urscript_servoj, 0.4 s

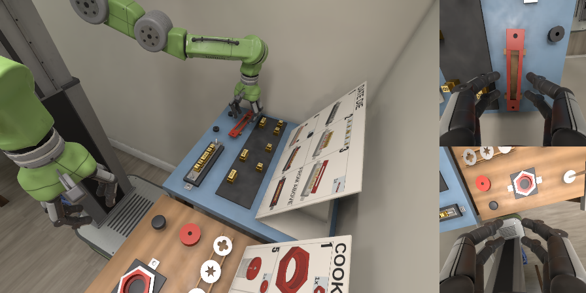R joints 4 -36 78 73 122 148 -139, 425 -210 192, 4 3 -100, -24 -97 -4, 30, tips 18 -23 147, 18 22 146, -18 22 146, -18 -23 147. L joints 20 5 48 36 35 -108 9, 531 358 52, 0 0 -100, -99 10 0, 44, tips 18 30 147, 18 -30 147, -18 -30 147, -18 30 147. Torso joints 838. Base. Camera 726 -284 566, -29 63 -72, 90 44 2
servoj([0.0613, -0.6239, 1.3570, 1.2780, 2.1262, 2.5834, -2.4265]) # right
rq_move(195) # right
set_thumb([0.018, -0.023, 0.147]) # right
set_index([0.018, 0.022, 0.146]) # right
set_middle([-0.018, 0.022, 0.146]) # right
set_ring([-0.018, -0.023, 0.147]) # right
servoj([0.3405, 0.0943, 0.8339, 0.6313, 0.6029, -1.8923, 0.1651]) # left
rq_move(167) # left
set_thumb([0.018, 0.030, 0.147]) # left
set_index([0.018, -0.030, 0.147]) # left
set_middle([-0.018, -0.030, 0.147]) # left
set_ring([-0.018, 0.030, 0.147]) # left
set_torso([0.838])
set_base([0.000, 0.000, 0.0000])

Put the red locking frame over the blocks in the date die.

set_index([0.018, 0.023, 0.147]) # right
set_middle([-0.018, 0.023, 0.147]) # right
servoj([0.3431, 0.0995, 0.7969, 0.6293, 0.5802, -1.8448, 0.1379]) # left
set_base([0.000, 0.000, -0.0001])
